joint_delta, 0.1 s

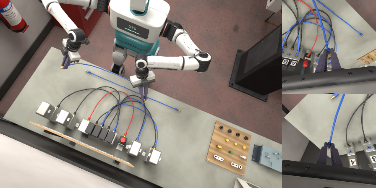R joints 123 48 -108 115 -96 95 -79, 488 -285 213, 37 -32 -87, 63 77 -1, 12. L joints 122 38 -106 113 -92 96 -69, 479 223 213, 36 33 -87, -66 75 1, 12. Torso joints 380. Base. Camera 826 212 1241, -33 -1 -94, -37 92 12

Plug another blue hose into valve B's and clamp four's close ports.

R488501513459487456383488 L481452520440486463413488 B500500500
